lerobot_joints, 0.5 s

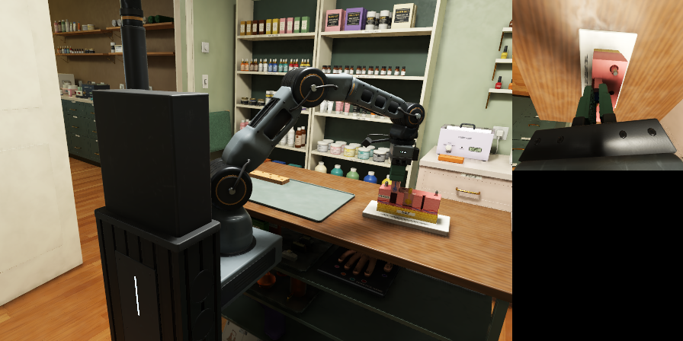R joints 38 34 75 1 72 -146, 481 -302 141, 0 0 -100, 95 31 0, 9. Torso joints 430. Base. Camera -559 -492 432, 79 54 -28, 57 -82 3
{"j1.pos": 37.8, "j2.pos": 33.9, "j3.pos": 75.0, "j4.pos": 1.0, "j5.pos": 72.2, "j6.pos": -146.3, "grip.pos": 10, "t1.pos": 430.3, "forward.pos": 0.0, "left.pos": 0.0, "turn_left.pos": 0.0}

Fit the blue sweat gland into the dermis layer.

{"j1.pos": 37.8, "j2.pos": 34.6, "j3.pos": 76.0, "j4.pos": 1.1, "j5.pos": 70.5, "j6.pos": -146.4, "grip.pos": 0, "t1.pos": 430.3, "forward.pos": 0.0, "left.pos": -0.1, "turn_left.pos": 0.0}
